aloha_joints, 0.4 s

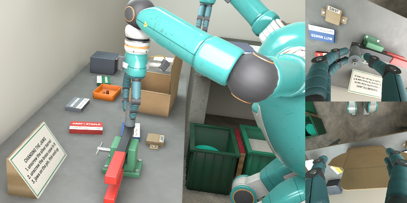R joints 153 63 -75 113 129 -99 -2, 364 -76 279, 0 0 -100, 0 100 0, 126, tips 0 -75 146, 12 74 147, -12 74 147. L joints 78 98 -28 103 101 -103 -34, 472 410 137, 0 0 -100, -41 91 0, 32, tips 0 26 146, 12 -24 147, -12 -24 147. Torso joints 319. Base. Camera 261 1222 480, 18 -92 -35, -97 -23 10
[1.361, 1.702, -0.493, 1.801, 1.766, -1.801, -0.601, 0.26, 0.000, 0.026, 0.146, 0.012, -0.024, 0.147, -0.012, -0.024, 0.147, 2.666, 1.094, -1.302, 1.969, 2.257, -1.724, -0.033, 1.00, 0.000, -0.075, 0.146, 0.012, 0.074, 0.147, -0.012, 0.074, 0.147, 0.319, 0.000, 0.000, 0.000]

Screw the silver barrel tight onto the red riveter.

[1.363, 1.715, -0.503, 1.811, 1.777, -1.784, 0.253, 0.26, 0.000, 0.026, 0.146, 0.012, -0.025, 0.147, -0.012, -0.024, 0.147, 2.666, 1.094, -1.302, 1.969, 2.257, -1.724, -0.033, 1.00, 0.000, -0.075, 0.146, 0.012, 0.074, 0.147, -0.012, 0.074, 0.147, 0.319, 0.000, 0.000, 0.000]
